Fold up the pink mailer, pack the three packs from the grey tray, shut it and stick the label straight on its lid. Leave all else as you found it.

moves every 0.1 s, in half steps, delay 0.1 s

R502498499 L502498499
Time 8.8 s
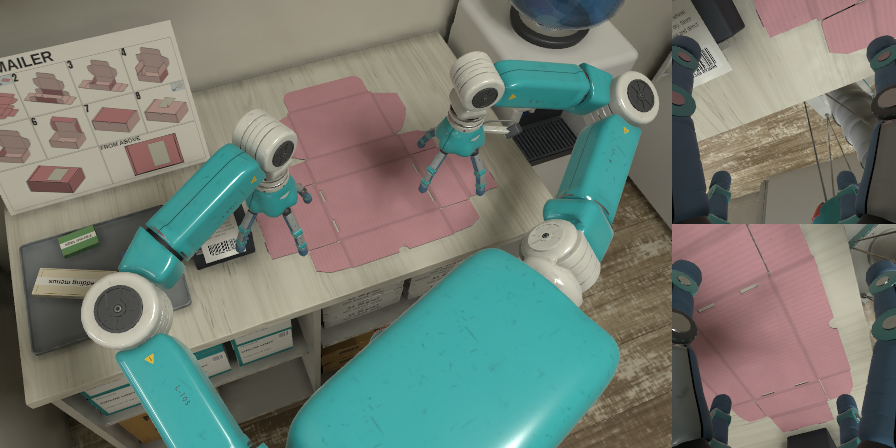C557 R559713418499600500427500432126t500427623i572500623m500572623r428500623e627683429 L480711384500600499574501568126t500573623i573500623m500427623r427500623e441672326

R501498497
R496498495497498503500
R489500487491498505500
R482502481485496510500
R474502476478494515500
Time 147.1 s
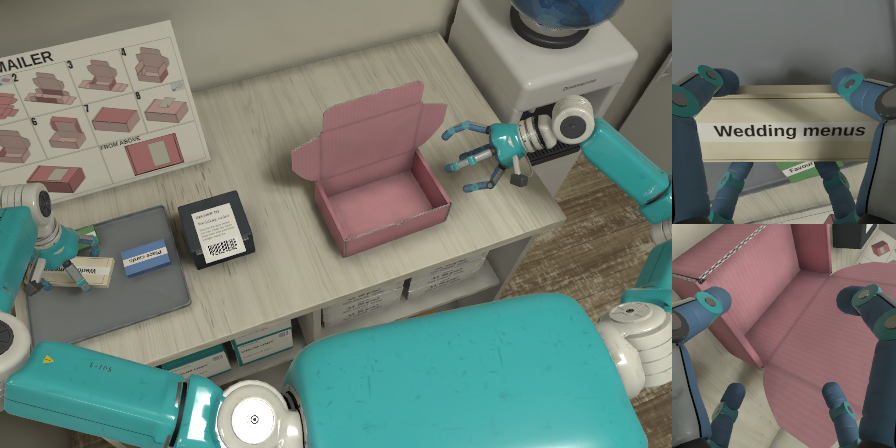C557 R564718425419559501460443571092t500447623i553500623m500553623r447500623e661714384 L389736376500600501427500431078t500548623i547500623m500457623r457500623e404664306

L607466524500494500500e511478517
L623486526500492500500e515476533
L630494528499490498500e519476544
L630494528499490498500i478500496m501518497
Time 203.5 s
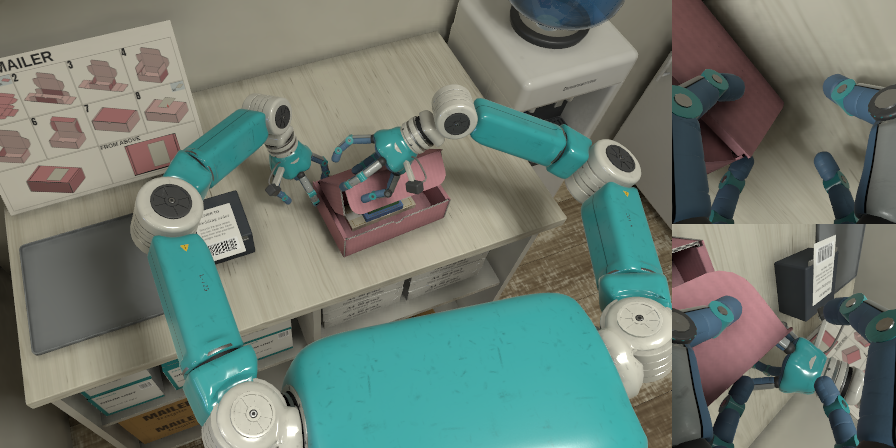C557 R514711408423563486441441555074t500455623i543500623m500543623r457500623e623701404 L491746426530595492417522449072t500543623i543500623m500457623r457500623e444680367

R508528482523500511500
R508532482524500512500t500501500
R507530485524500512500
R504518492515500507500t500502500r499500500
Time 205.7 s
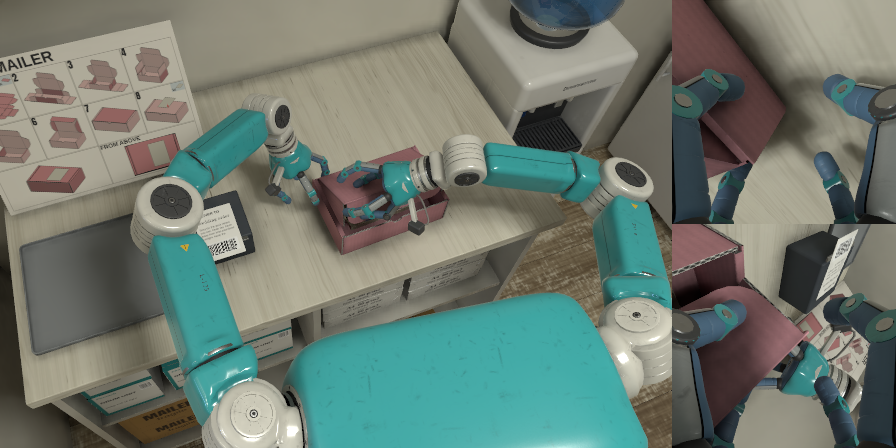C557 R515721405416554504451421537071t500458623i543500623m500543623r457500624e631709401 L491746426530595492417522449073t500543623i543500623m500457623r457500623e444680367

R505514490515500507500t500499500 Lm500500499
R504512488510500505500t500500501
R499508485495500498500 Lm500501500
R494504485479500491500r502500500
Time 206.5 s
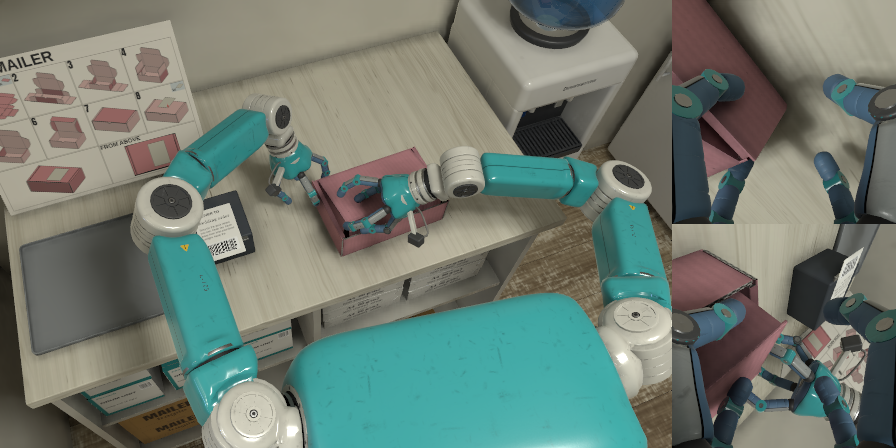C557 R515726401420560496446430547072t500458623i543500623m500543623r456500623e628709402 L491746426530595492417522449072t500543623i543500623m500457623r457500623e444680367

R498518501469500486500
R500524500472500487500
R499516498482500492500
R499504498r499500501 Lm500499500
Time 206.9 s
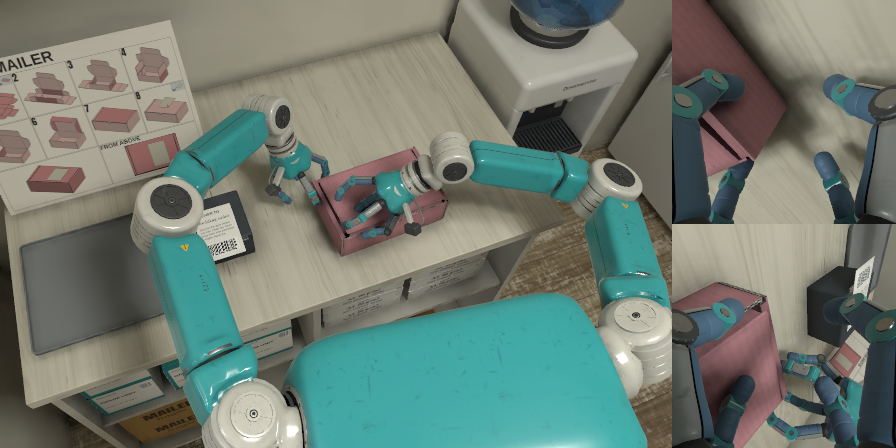C557 R515730401426565482440448561073t500457623i543500623m500543623r460500623e625710402 L491746426530595492417522449072t500543623i543500623m500458623r457500623e444680367

hold
Rr498500501
Rr497500501
R499496498t500504500i496500500m500496500r504500500 L498488501t500496500i496500500m500504500r504500500
R500482500t500505500i495500500m500495500r505500500 L490448502t500488500i488500500m500512500r512500500
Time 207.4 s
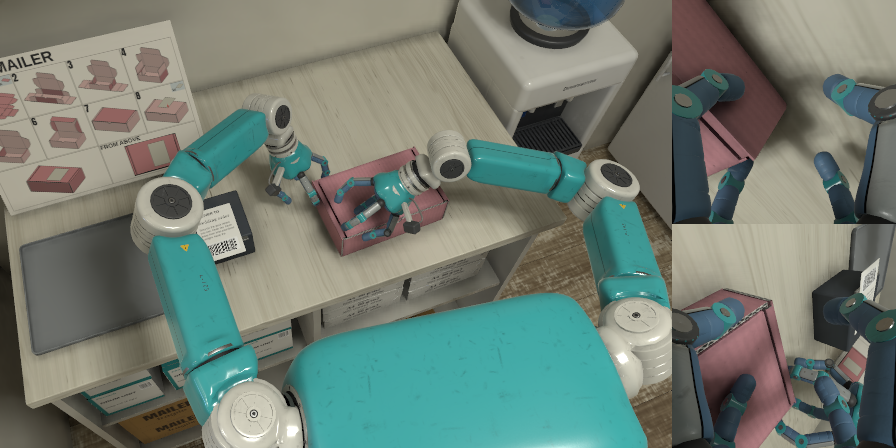C557 R515730401426565482440449561072t500457623i542500623m500542623r460500623e625710402 L491746426530595492417522449071t500542623i542500623m500457623r458500623e444680367

R500464500t500505500i495500500 L479406501t500488500i488500500m500512500r512500500e494456489
R499450498t500505500i495500500m500495500r504500500 L467390487t500487500i488500500m500512500r512500500e481440477
R505448502t500505500i495500500m500495500r503500500 L460396472499498498500t500488500i488500500m500512500r513500500
R535464530502502499500t500503499i496500499r504500499 L463426471494486489500t500494500i490500500m500511500r508500500
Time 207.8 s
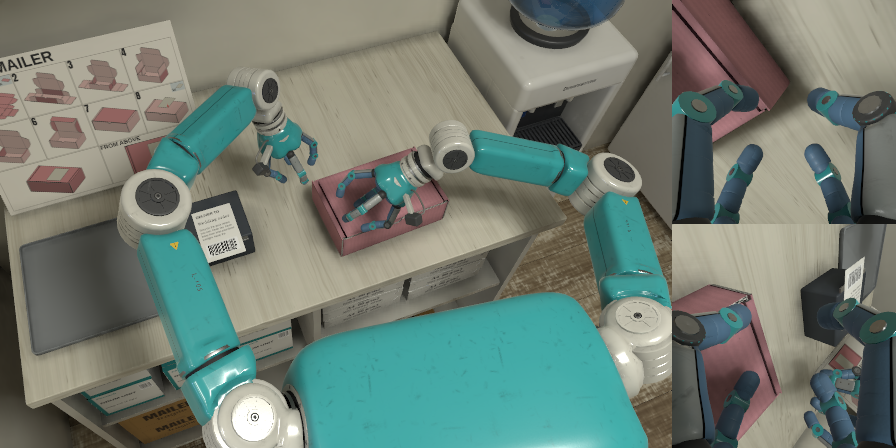C557 R515721402426565482440449561059t500464623i536500623m500537623r465500623e624705403 L484725424531595492417522449042t500526624i528500623m500471623r472500623e439669362

R567484558502504499500t500510497i486500496m500486497r515500496 L474458478489470476500t500495500i495500500m500505500r506500500
R582494572503504501500t500501500i499500500m500499500r501500500 L484484485485458467500t500498499r502500499
R582494572503504501500r497500501 L487496488483452461500t500494498i494500498m500505498r507500498
R580494570504504499500i505500502 L488500490483448460500t500499500i498500500m500502500r502500500e447520460
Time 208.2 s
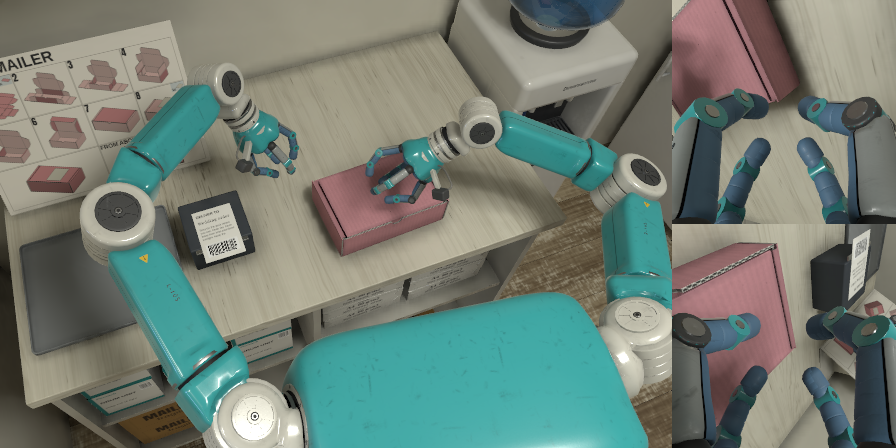C557 R531719416425565485442448562050t500468623i531500622m500531622r470500623e637705400 L480720421553585495442532425030t500521623i523500623m500477623r478500623e428671354

R580494570504504499500e546490485 L489502489483448460500t500497499i495500498m500505498r505500498e443530457
R582494572504504499500 L491502488483448460500t500502501i501500501m500500501r499500501e442544453
R581494572504506499500 L489502487483448460500e442554449
R580496570504506499500 L489502487483448460500e445562444
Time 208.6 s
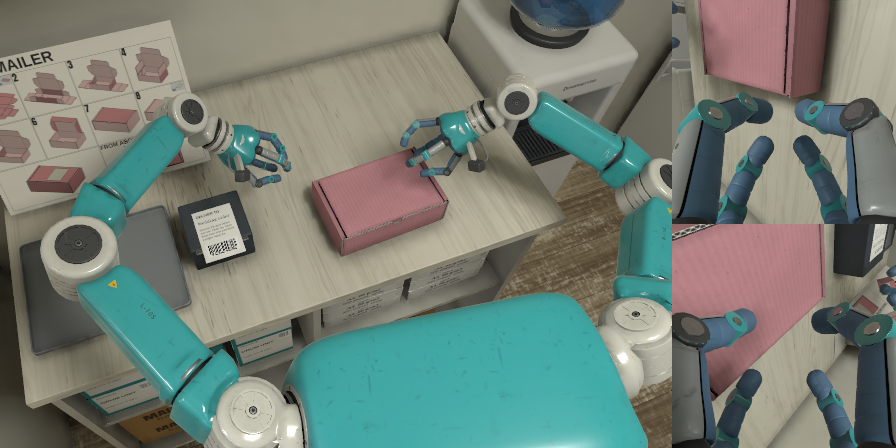C557 R549718432426566490444446563054t500466623i533500623m500534623r467500623e645703397 L479720419575566511486532406028t500521623i521500623m500479623r480500623e416679344

R582494570504504499500e513498495 L491502486483448460500e450566440
R582494570502504499500e513492495 L491502486483448461500e459560436
R576496566502504499500 L491502488483448461500e463550437
R547494540 L493502488483448460500e471548440
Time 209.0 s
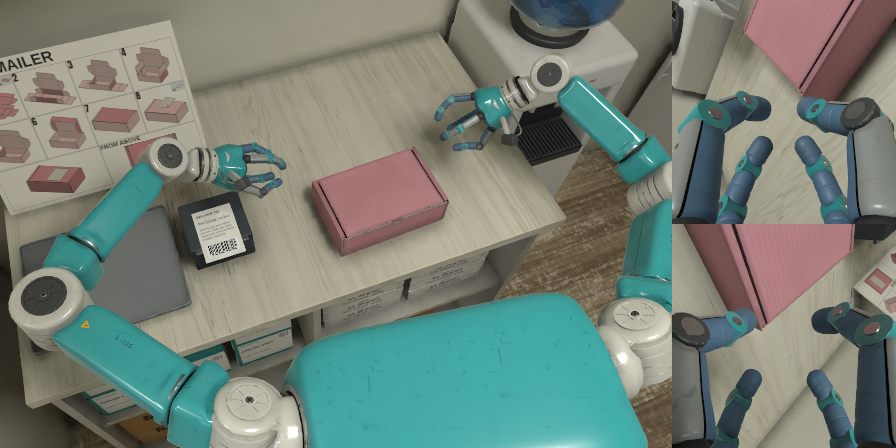C557 R566718448426566493445445564054t500466623i533500623m500534623r467500623e648702396 L477721417581545536532516407029t500521623i521500623m500479623r479500623e407692331

R515496511502502499500 L493500486485448459500e476538441
L491500486485448459500e480524446
L493502488483448460500e482502453
R500496500 L498500488483448460500
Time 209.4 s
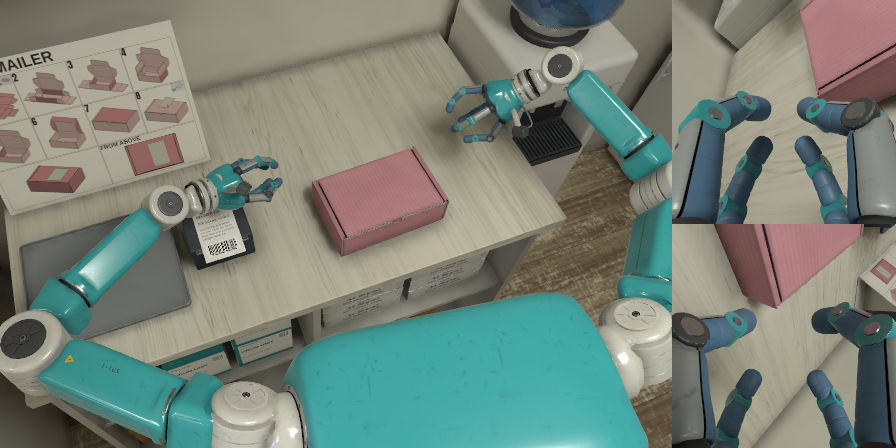C557 R568718450426567494446445564054t500466623i533500623m500534623r467500623e649701396 L475721415573528563567490427029t500521623i521500623m500479623r479500623e402696319

L498498488485448459500
L498498488485448459500
L496498489483448460500
L494500489483448460500
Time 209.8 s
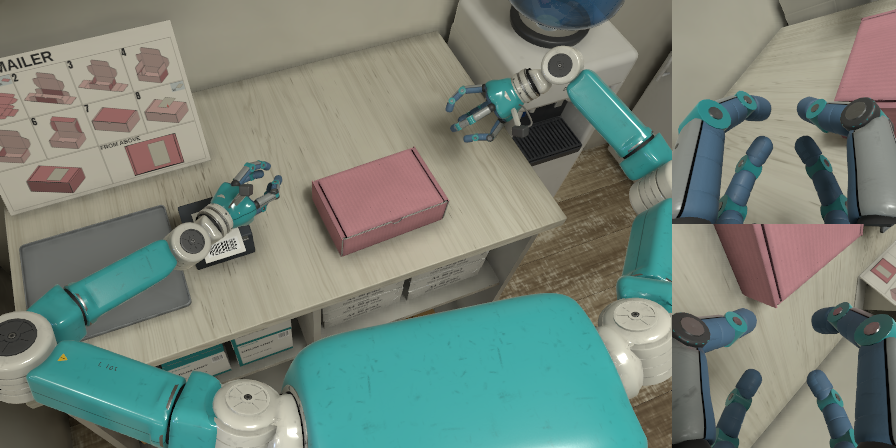C557 R568718450426567494446445564054t500466623i533500623m500534623r467500623e648701396 L474721413550518585582459460029t500521623i521500623m500479623r479500623e402687318

L492502490483450461500
L495500491487460471500e508502522
L500498494490470480500e515478533
L500498496493476481500e522448543
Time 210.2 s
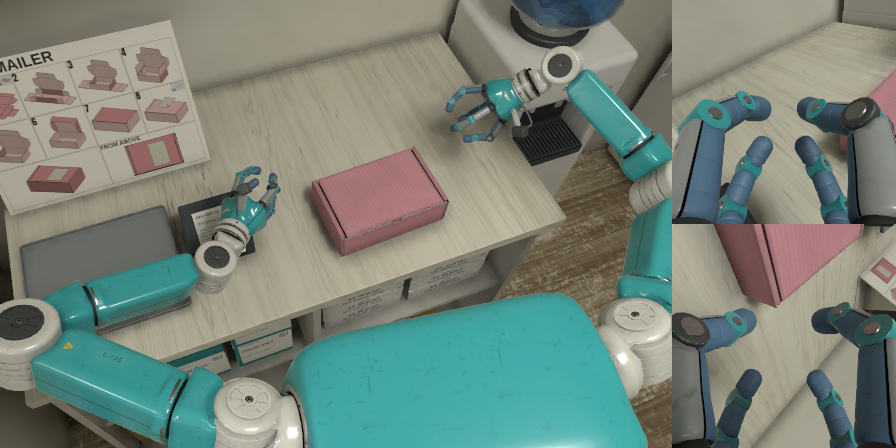C557 R568718450426567494446445564054t500466623i533500623m500534623r467500623e648701396 L472722412526519595578438491029t500521623i521500623m500479623r479500623e403685323

L502498495493478481500e532426550
L499498496495482487500e534432545
hold
hold
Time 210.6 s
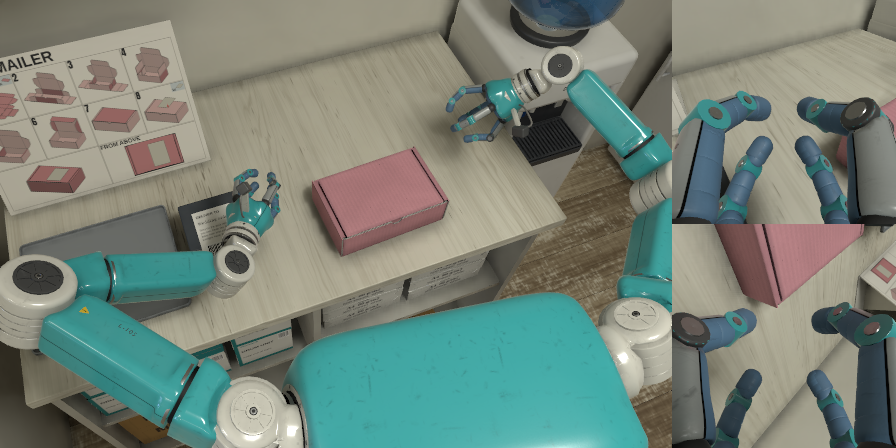C557 R568718450426567494446445564054t500466623i533500623m500534623r467500623e649701396 L472722412516520597572431502029t500521623i521500623m500479623r479500623e409673331

L499498496498498501500
hold
hold
hold
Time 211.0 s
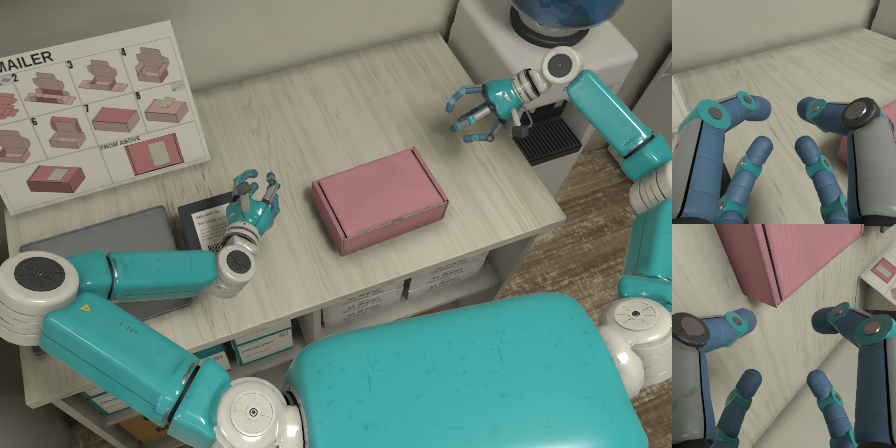C557 R568718450426567494446445564054t500466623i533500623m500534623r467500623e648701396 L472722411515521597572431504029t500521623i521500623m500479623r479500623e409673331

B496500505
B483500518
L500494494 B468499535
R500490487 B458499547
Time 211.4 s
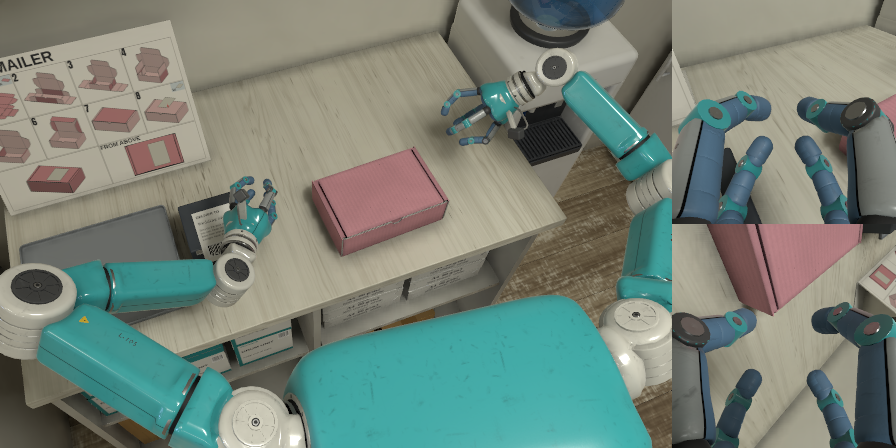C557 R563718444426567490443445561054t500466623i533500623m500534623r467500623e646701393 L469723401511521597572431507029t500521623i521500623m500479623r479500623e410673317

B455501552
L499500503 B459502551
B470503546
B486504532
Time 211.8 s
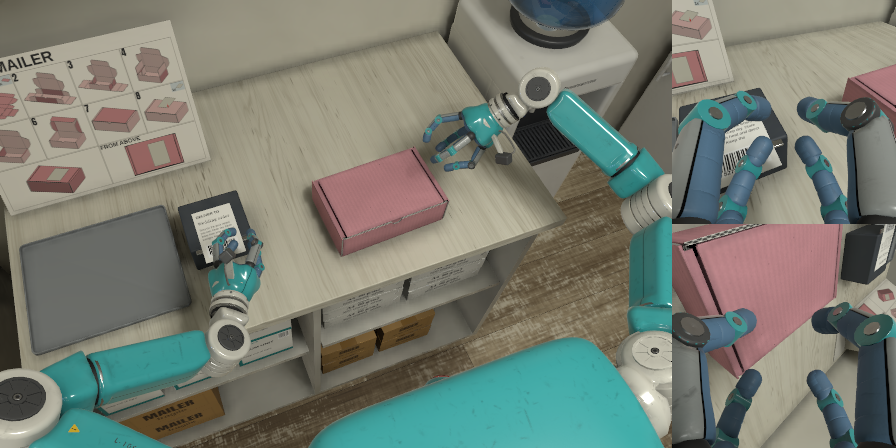C557 R554717428427567483437445555054t500466623i533500623m500534623r467500623e641701387 L464722376501521598571431514029t500521623i521500623m500479623r479500623e414673287

hold
R498502505
R506496498 L504496500
hold
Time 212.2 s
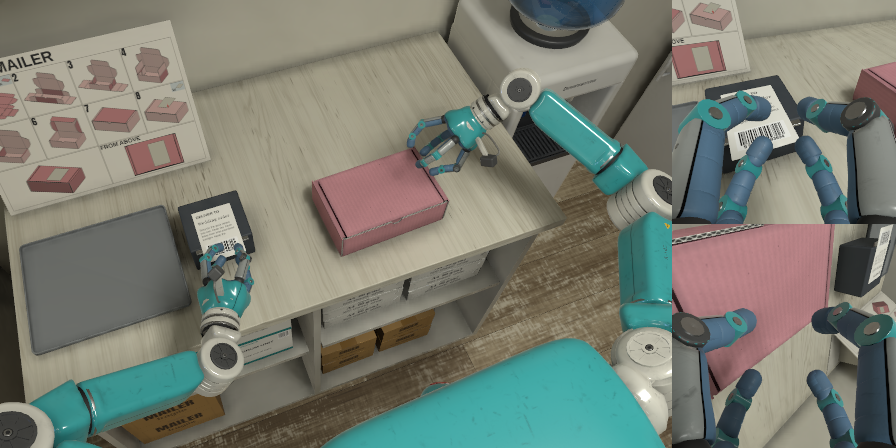C557 R549718428428567481435445553054t500466623i533500623m500534623r467500623e638701389 L461722372497521598570431517029t500521623i521500623m500479623r479500623e414673281

hold
R499500503
hold
hold
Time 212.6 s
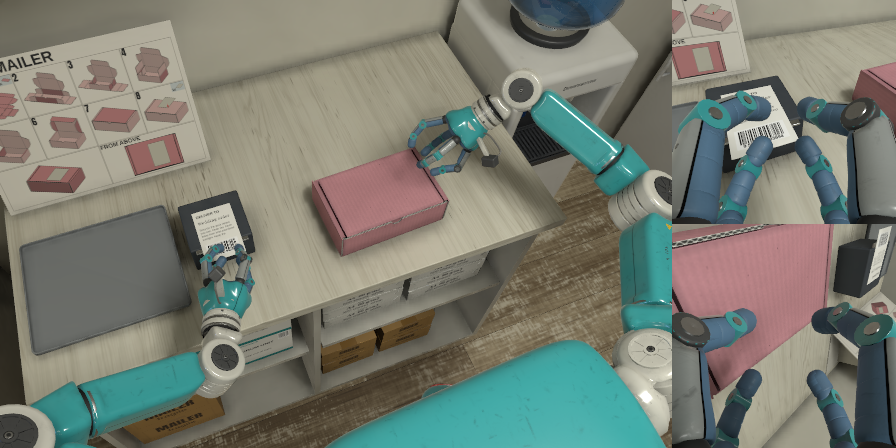C557 R549718428428567480435445552054t500466623i533500623m500534623r467500623e638701389 L461722372497521598570431517029t500521623i521500623m500479623r479500623e415673281

hold
B500500500
L502496499501502502500
L508494499502504506500
